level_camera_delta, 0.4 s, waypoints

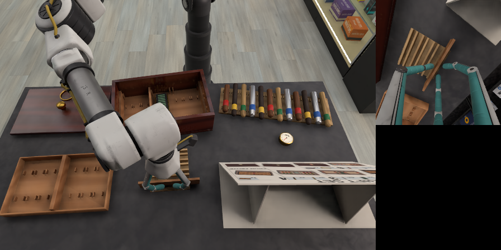R -66 630 202, 0 100 0, 6 0 -100, 28, tips 0 -21 200, 18 10 200, -18 10 200. Base. Camera 1541, -2 85 53, 100 2 0

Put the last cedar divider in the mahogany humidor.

R500509500500500500499t500500500i500500500m500500500 B500500500
